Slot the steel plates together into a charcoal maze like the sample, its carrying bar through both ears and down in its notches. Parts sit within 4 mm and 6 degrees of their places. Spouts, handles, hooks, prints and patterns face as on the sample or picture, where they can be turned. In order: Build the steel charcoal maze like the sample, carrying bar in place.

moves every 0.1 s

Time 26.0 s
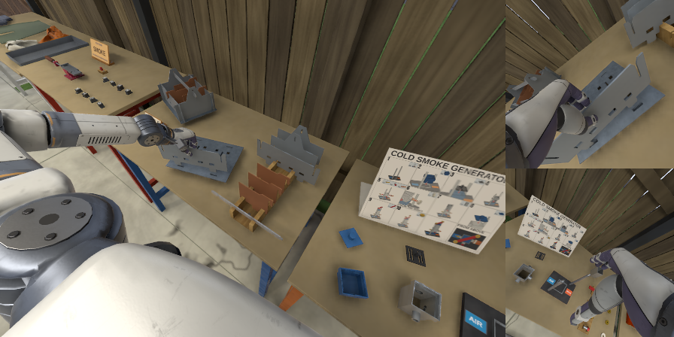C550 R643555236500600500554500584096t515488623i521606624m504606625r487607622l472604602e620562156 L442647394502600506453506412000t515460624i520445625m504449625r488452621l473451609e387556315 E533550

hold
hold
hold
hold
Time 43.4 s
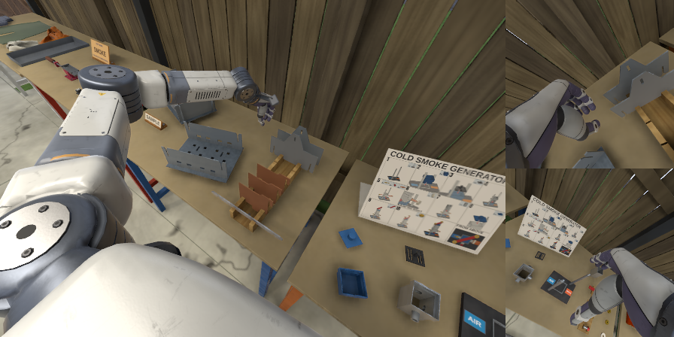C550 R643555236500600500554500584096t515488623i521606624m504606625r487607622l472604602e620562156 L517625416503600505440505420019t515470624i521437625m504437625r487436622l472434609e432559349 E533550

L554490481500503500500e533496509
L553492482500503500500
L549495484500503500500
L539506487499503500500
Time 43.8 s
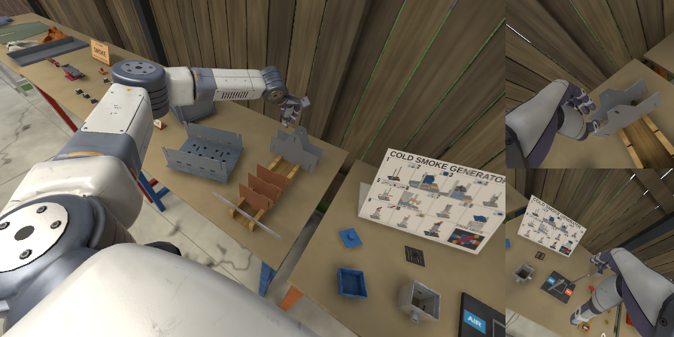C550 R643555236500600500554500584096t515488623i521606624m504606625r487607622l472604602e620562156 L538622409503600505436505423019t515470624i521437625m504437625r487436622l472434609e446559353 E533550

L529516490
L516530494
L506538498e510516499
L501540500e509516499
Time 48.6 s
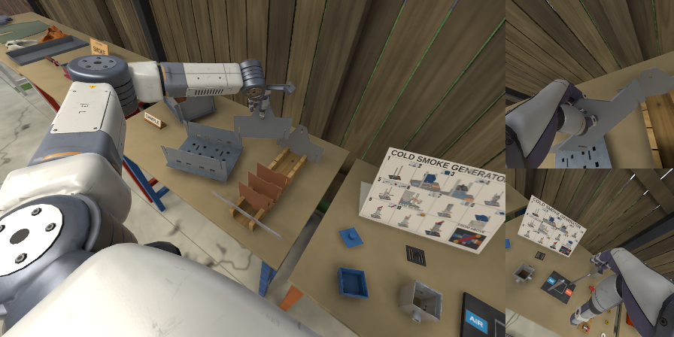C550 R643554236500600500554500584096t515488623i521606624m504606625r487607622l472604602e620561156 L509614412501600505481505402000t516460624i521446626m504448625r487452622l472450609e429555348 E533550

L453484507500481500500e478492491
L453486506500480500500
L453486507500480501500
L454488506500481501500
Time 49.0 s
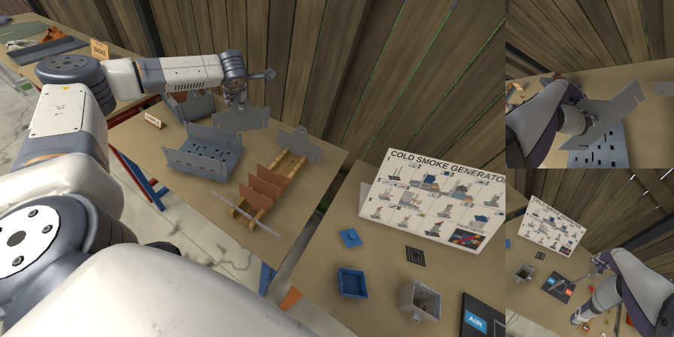C550 R643555236500600500554500584096t515488623i521606624m504606625r487607622l472604602e620562156 L489610415499600505509506401000t516460624i521446626m504448625r487452622l472450609e420553344 E533550

L455489507500481500500
L455492507500481500500
L454494507500481500500
L453497507500481501500e488498492
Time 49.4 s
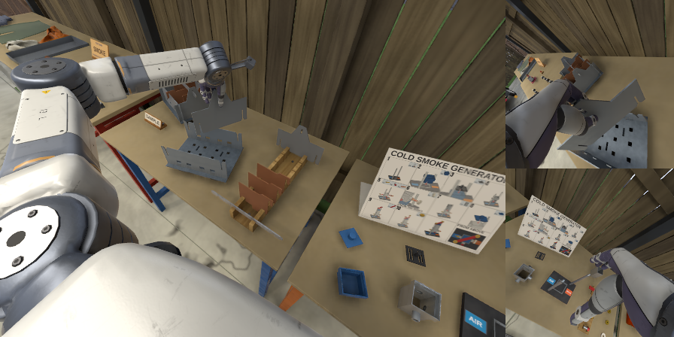C550 R643555236500600500554500584096t515488623i521606624m504606625r487607622l472604602e620562156 L470607418498600505536505407000t516460624i521446626m504448625r487452622l472450609e413553341 E533550

L452497507500480501500t499484494i499512496e489498493
L453498507500480500500e491499494
L454500506500481500500e492501495
L455503506499481500500e495500496
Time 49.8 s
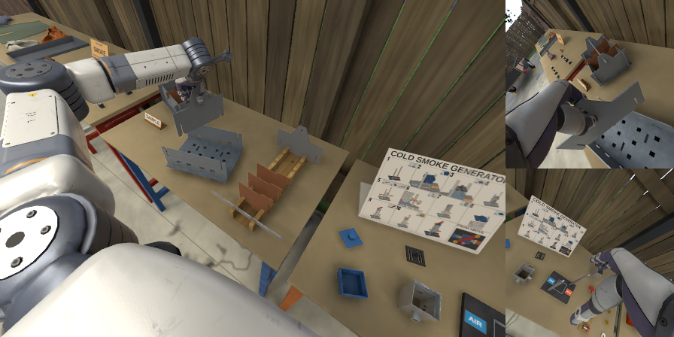C550 R643555236500600500554500584096t515488623i521606624m504606625r487607622l472604602e620562156 L450607421497600504560505420000t515461624i521447626m504449625r487452622l472450609e409553338 E533550

L454505507500481500500
L454506507500481501500
L453508506500480501500
L459510506500483500500t500483493i499511495m500502499
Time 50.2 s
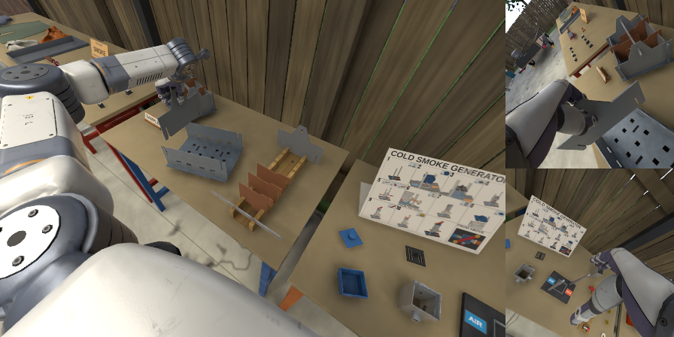C550 R643555236500600500554500584096t515488623i521606624m504606625r487607622l472604602e620562156 L431610424496600502580505440000t515461624i521447626m504449625r487452622l472450609e408554337 E533550

L466514505500486500500
L477515503500490500500
L487515502500494501500
L495512501
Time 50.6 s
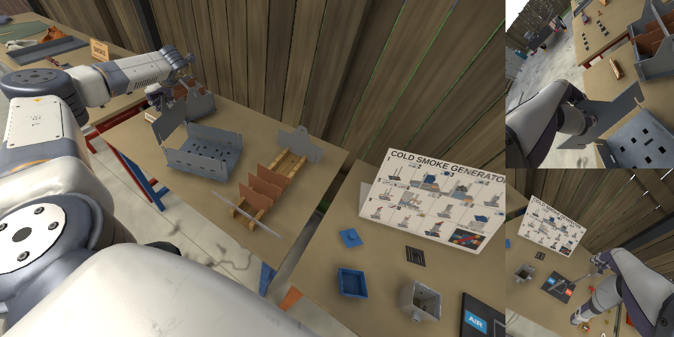C550 R643555236500600500554500584096t515488623i521606624m504606625r487607622l472604602e620562156 L420617425495600501588505453000t515461624i521447626m504448625r487452622l472450609e409556338 E533550

L499508499
L500503499
hold
L500498499
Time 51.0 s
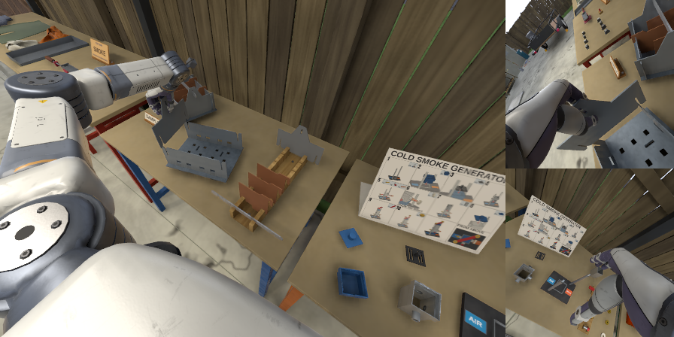C550 R643555236500600500554500584096t515488623i521606624m504606625r487607622l472604602e620562156 L419620425495600502588505454000t515461624i521447626m504448625r487452622l472450609e410557338 E533550

hold
hold
hold
hold
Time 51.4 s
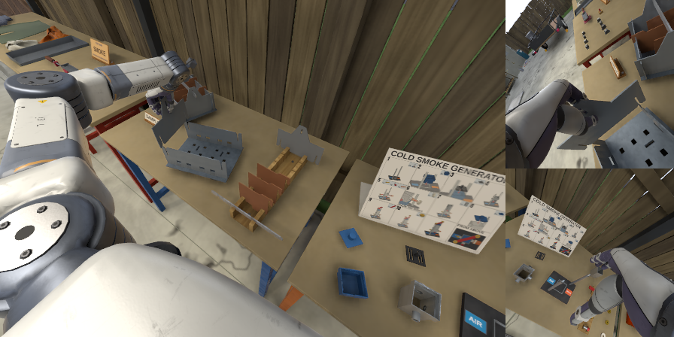C550 R643555236500600500554500584096t515488623i521606624m504606625r487607622l472604602e620562156 L419620425495600502588505454000t515461624i521447626m504448625r487452622l472450609e409557338 E533550

L500497498
hold
hold
L501497500
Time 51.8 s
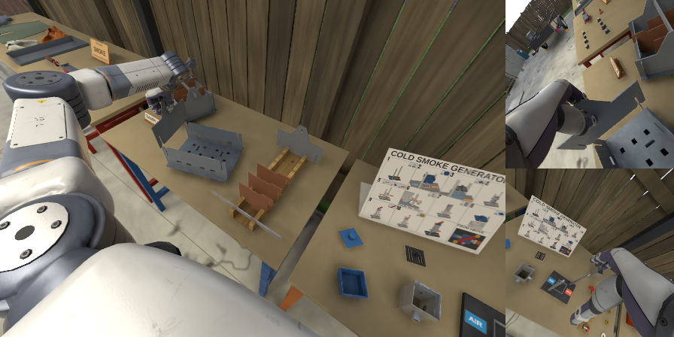C550 R643555236500600500554500584096t515488623i521606624m504606625r487607622l472604602e620562156 L419620425495600502588505454000t515461624i521447626m504448625r487452622l472450609e409557338 E533550

hold
hold
L501499499501500500500
L501501498502500500500t499483494i499512495m500502499r501503498
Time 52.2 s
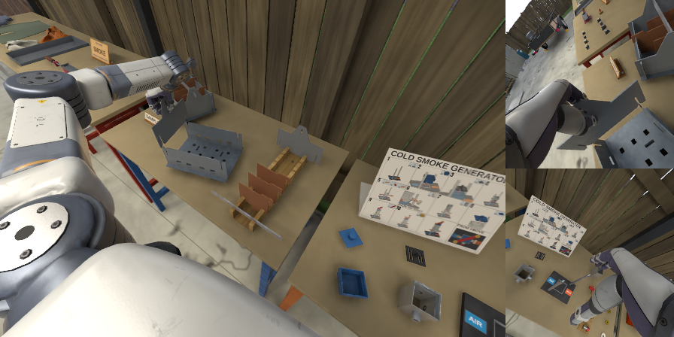C550 R643555236500600500554500584096t515488623i521606624m504606625r487607622l472604602e620562156 L420620425495600502588506454000t515461624i521447626m504448625r487452622l472450609e409557338 E533550

L500505498502500500500
L500509498502501500500
L501514499
L501516499r500502499e502502501
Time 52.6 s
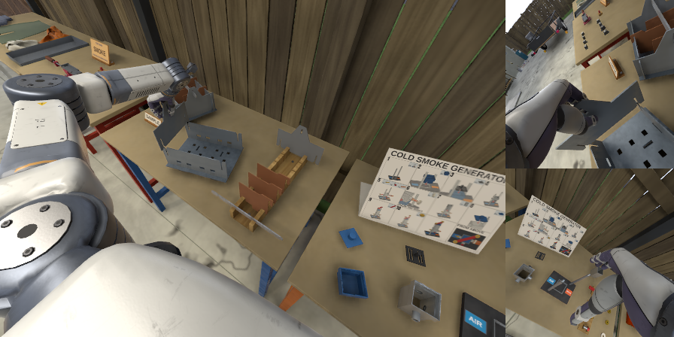C550 R643555236500600500554500584096t515488623i521606624m504606625r487607622l472604602e620562156 L420624425495600505588507453000t515461624i521447626m504448625r488452621l472450609e409558338 E533550

L501517499e504503503
L500517499e504504503
L501515499e505504504
L501512499
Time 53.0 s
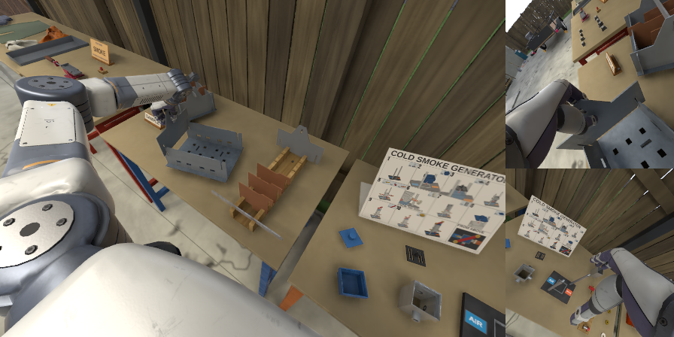C550 R643555236500600500554500584096t515488623i521606624m504606625r487607622l472604602e620562156 L420632425495600505588507453000t515460624i521447626m504448625r487451622l472450609e410560339 E533550

L500510499
L500508499
L500506500
L500505500
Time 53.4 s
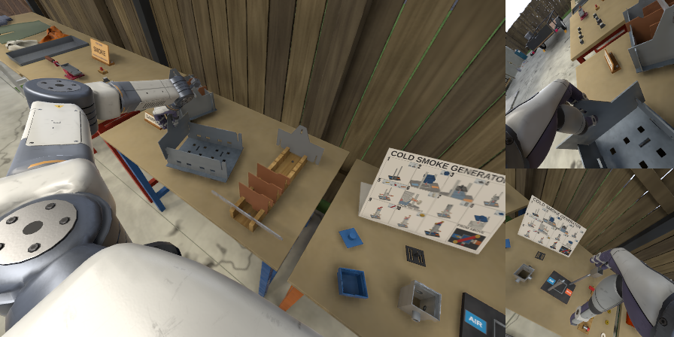C550 R643555236500600500554500584096t515488623i521606624m504606625r487607622l472604602e620562156 L420637425495600505588507453000t515460624i521447626m504448625r487451622l472450609e412561339 E533550

L500503500
L501501499
hold
hold
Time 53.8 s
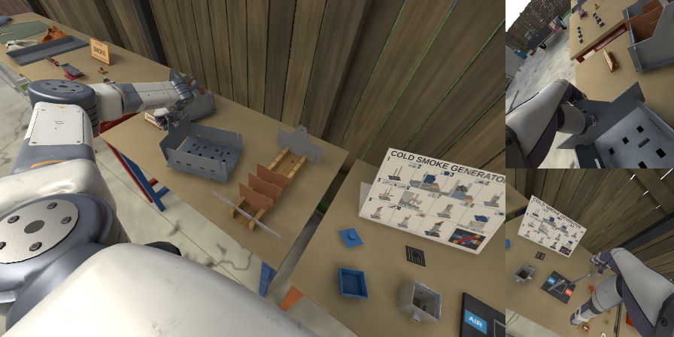C550 R643555236500600500554500584096t515488623i521606624m504606625r487607622l472604602e620562156 L420639425495600505588507453000t515460624i521447626m504448625r487451622l472450609e412562340 E533550

L500498499
hold
hold
L500501499
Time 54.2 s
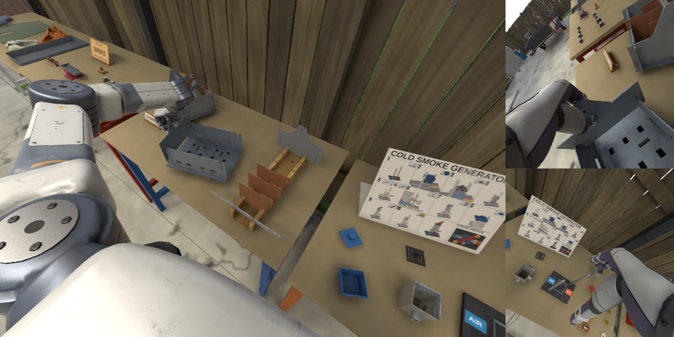C550 R643555236500600500554500584096t515488623i521606624m504606625r487607622l472604602e620562156 L420639425495600505588507453000t515460624i521447626m504448625r487451622l472450609e412562340 E533550

L500505499501499500500
L500509499501499499500
L500511499
L500510499501500499500
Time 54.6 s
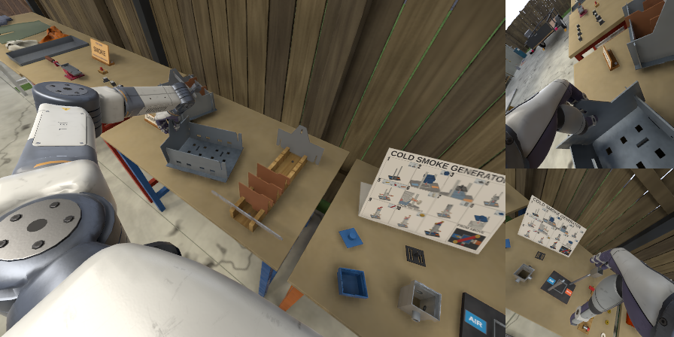C550 R643555236500600500554500584096t515488623i521606624m504606625r487607622l472604602e620562156 L420643425496600505589506454000t515460624i521447626m504448625r487451622l472450609e413563340 E533550

L500509499501500499500
L500506499
L500505499
L500503499
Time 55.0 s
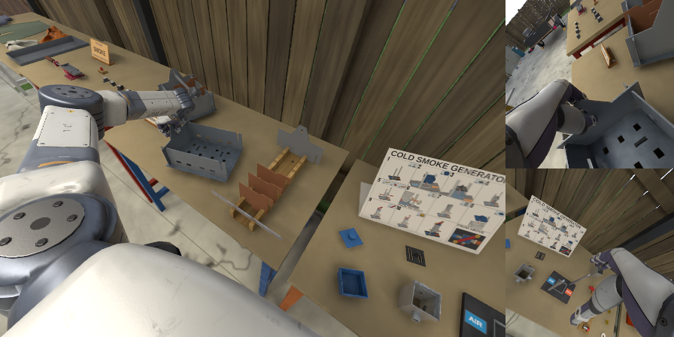C550 R643555236500600500554500584096t515488623i521606624m504606625r487607622l472604602e620562156 L419647425497600506589506454000t515461624i521447626m504448625r487451622l472450609e414565340 E533550

L501502500
L501500500
hold
hold
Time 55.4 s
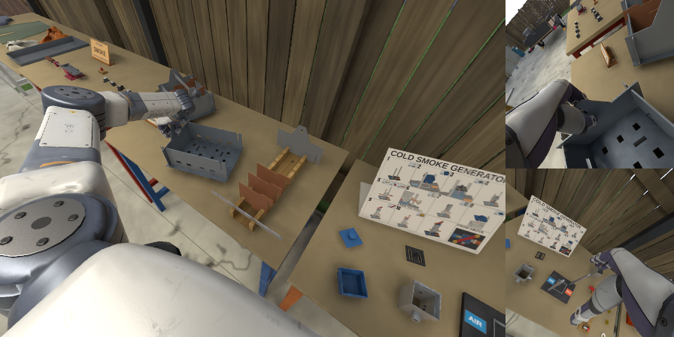C550 R643555236500600500554500584096t515488623i521606624m504606625r487607622l472604602e620562156 L420647425496600506589506454000t515460624i521447626m504448625r487451622l472450609e414565340 E533550

hold
L500502500t499491497i500506498m500501500r500501500
Lt500501500i500501500m500501500r500500501
Lt500502500i500498500m500498500r500498500l500498500
Lt500504500i500496500m500495500r500497499l500495500
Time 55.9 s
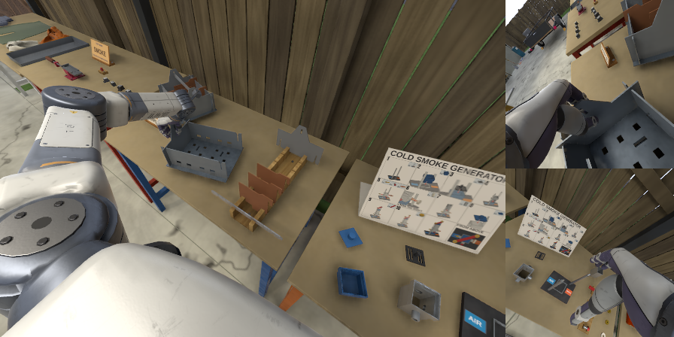C550 R643555236500600500554500584096t515488623i521606624m504606625r487607622l472604602e620562156 L419648425496600506589506454002t515463625i521445626m504447625r487450622l472449609e414566341 E533550

L500498500t500509500i500487501m500487501r499483501l500485501
L500492500i500490499m500490500r500487500l500488500
L500482500t500504500i500495499l500493499
L500475499i500500499r501498499l500496499
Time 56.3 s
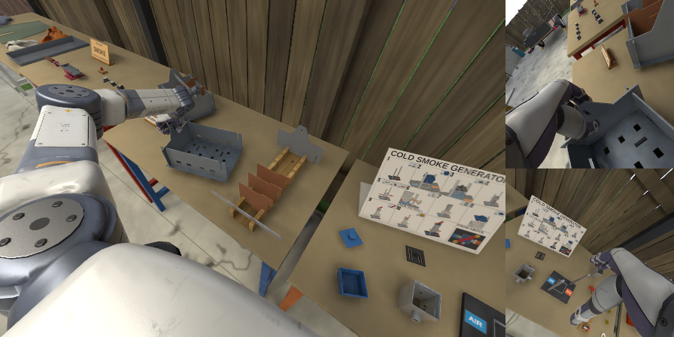C550 R643555236500600500554500584096t515488623i521606624m504606625r487607622l472604602e620562156 L420643425496600506589506454019t515470625i521436625m504436625r487437622l472437609e413564340 E533550

L499468499i500501500
L500466500e491486495
L502466500
L507469500500502500500
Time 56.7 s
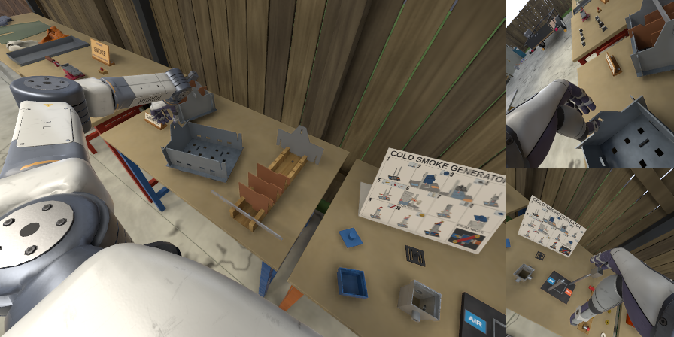C550 R643555236500600500554500584096t515488623i521606624m504606625r487607622l472604602e620562156 L420629425497600507588506454019t515470625i521436625m504436625r488436621l472434609e409559338 E533550

L517475499500506500500
L527482499500511500500
L537490498499515501500
L543495498499517501500
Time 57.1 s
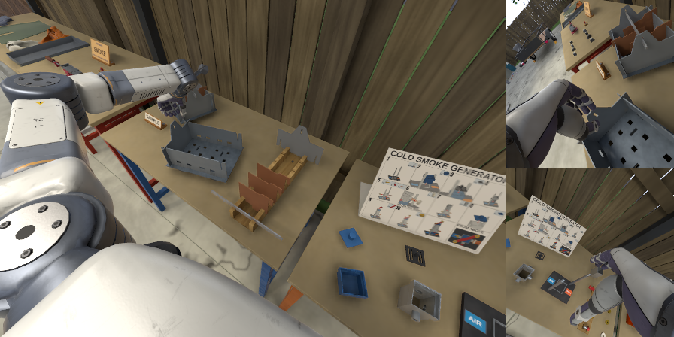C550 R643555236500600500554500584096t515488623i521606624m504606625r487607622l472604602e620562156 L432622424497600506579506439019t515470625i521436625m504436625r488436621l472434609e408557338 E533550

L548498497500518500500
L548499497500518500500e508497506
L549499497499519500500e511497507
L550498497499520500500e512498508
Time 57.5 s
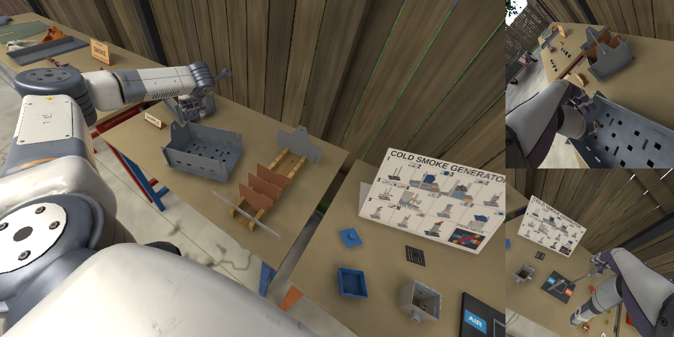C550 R643555236500600500554500584096t515488623i521606624m504606625r487607622l472604602e620562156 L453622423498600506560506420019t515470625i521436625m504436625r488436621l472434609e412557340 E533550

L549499497500519500500e513500508
L548499497500519500500e513499508
L548499498500519500500
L548499498500519500500
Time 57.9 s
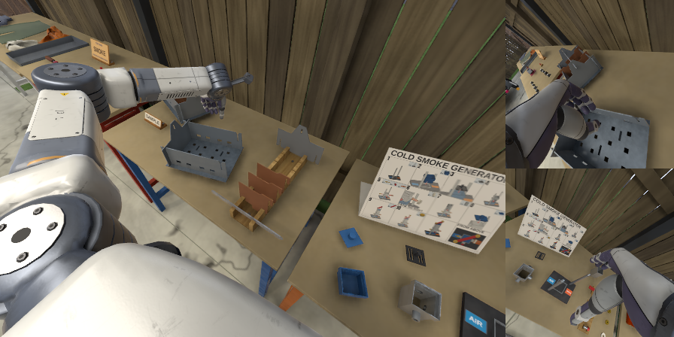C550 R643554236500600500554500584096t515488623i521606624m504606625r487607622l472604602e620562156 L473621422499600507536506407019t515470625i521436625m504436625r488436621l472434609e418556343 E533550

L548499497500518500500
L548498497499518500500
L548498497499519500500
L549499497500519500500e522497509
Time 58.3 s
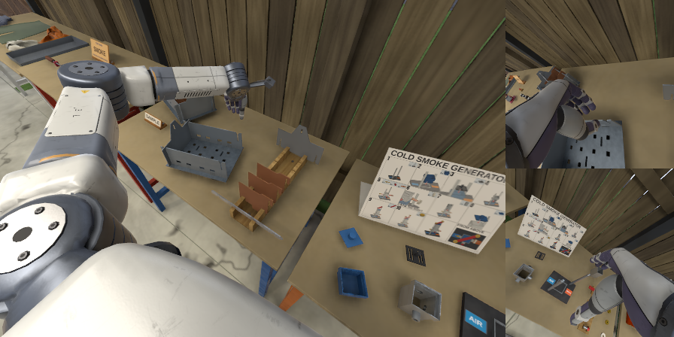C550 R643554236500600500554500584096t515488623i521606624m504606625r487607622l472604602e620562156 L493620421501600505510505401019t515470625i521436625m504436625r488436621l472434609e426557347 E533550

L549499497500519500500
L548498498500519500500
L548498498500519500500
L547499498500518500500
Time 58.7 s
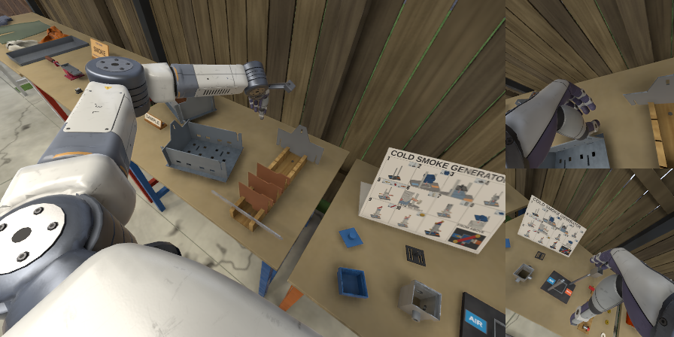C550 R643554236500600500554500584096t515488623i521606624m504606625r487607622l472604602e620562156 L514620420502600505482505402019t515470625i521436625m504436625r488436621l472434609e436556351 E533550

L548499497501519500500
L550499497501519500500e530501505
L550498497500519500500e535499505
L548498498500519500500
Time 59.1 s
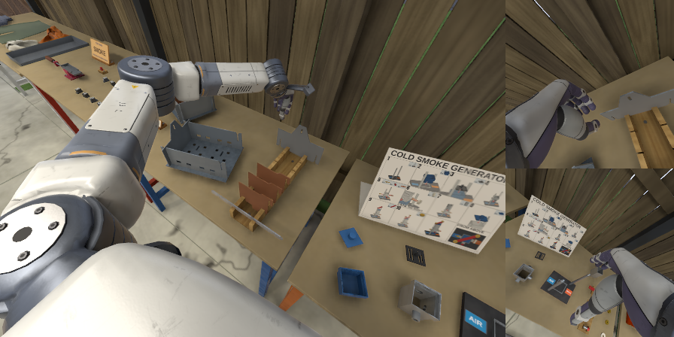C550 R643555236500600500554500584096t515488623i521606624m504606625r487607622l472604602e620562156 L534620419503600504456505410019t515470625i521436625m504436625r488436621l472434609e449558353 E533550

L546501498500518500500
L541506498501516500500
L533513498501513500500
L523523499500509500500
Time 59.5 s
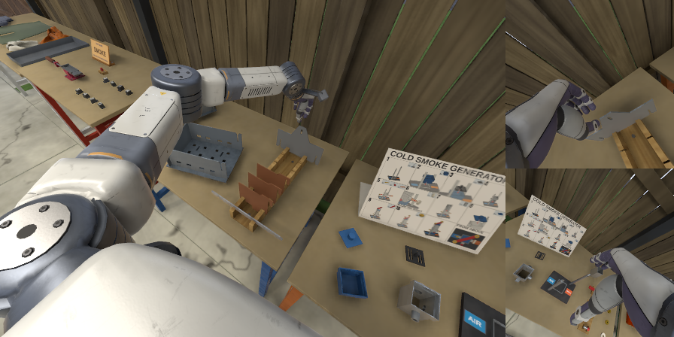C550 R643555236500600500554500584096t515488623i521606624m504606625r487607622l472604602e620562156 L550624418503600504438505422019t515470625i521436625m504436625r488436621l472434609e463561353 E533550

L513533499500505500500
L505538500
L500538500e509517497
L500534500
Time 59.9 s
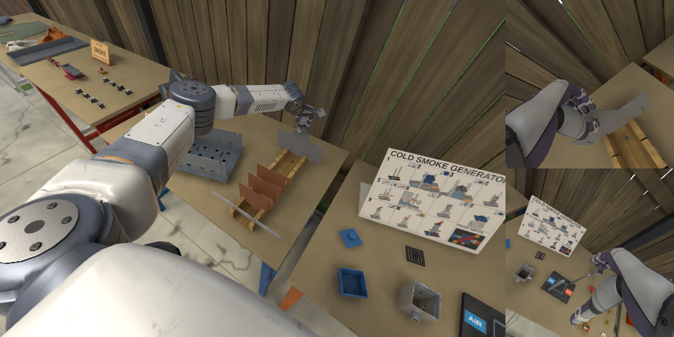C550 R643555236500600500554500584096t515488623i521606624m504606625r487607622l472604602e620562156 L553638418503600504436505424019t515470625i521436625m504436625r488436621l472434609e470569352 E533550

L500527500
L500520500
L500513500
L499507501
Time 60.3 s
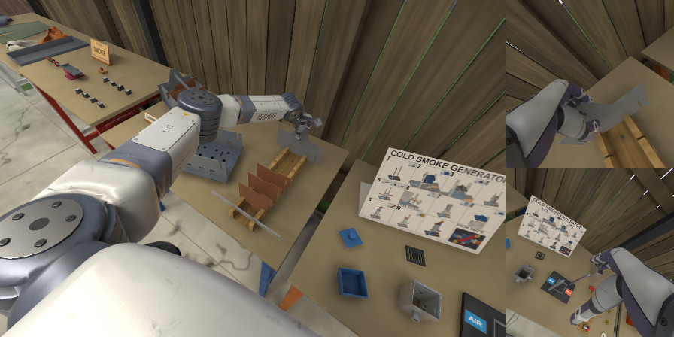C550 R643555236500600500554500584096t515488623i521606624m504606625r487607622l472604602e620562156 L552646418503600504436505424019t515470625i521436625m504436625r488436621l472434609e472573350 E533550

L500503500
L500501500
hold
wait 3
L500501501
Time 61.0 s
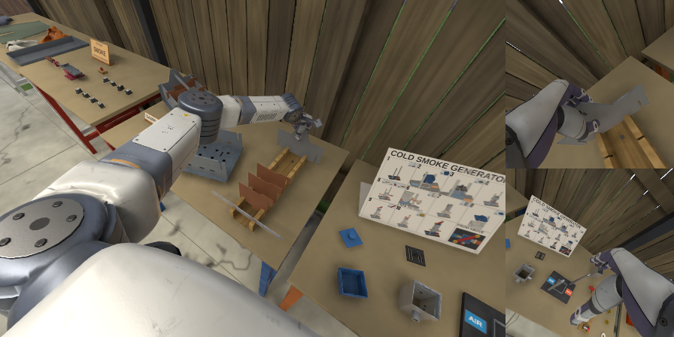C550 R643555236500600500554500584096t515488623i521606624m504606625r487607622l472604602e620562156 L552646418503600504436505424019t515470625i521436625m504436625r488436621l472434609e472574350 E533550

hold
hold
hold
L499500499t500494500i500505500m500505500r500505500l500505500
L499501498
